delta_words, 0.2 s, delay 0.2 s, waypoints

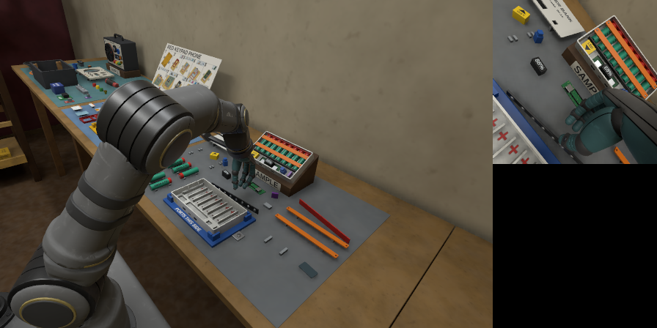R 6 456 644, -17 96 -21, 62 27 73, 14, tips 13 26 105, 18 53 105, 3 53 105. Base. Camera 508, 3 52 86, 100 -6 0

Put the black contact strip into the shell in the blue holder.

R left 3 down 11 near 1 tipaway 0 close 1t500501500i500499500m500500500 B500500500
